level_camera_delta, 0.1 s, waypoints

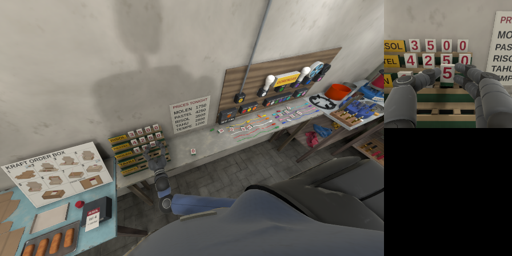R -257 717 471, -36 -5 93, 93 5 37, 28, tips 0 -27 176, 15 24 178, -15 24 178. Base. Head -21 49. Camera 885, 0 75 66, 100 0 0

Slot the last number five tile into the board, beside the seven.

R499501502500499499485t500515495i500491497m500489497 B500501500 E501500
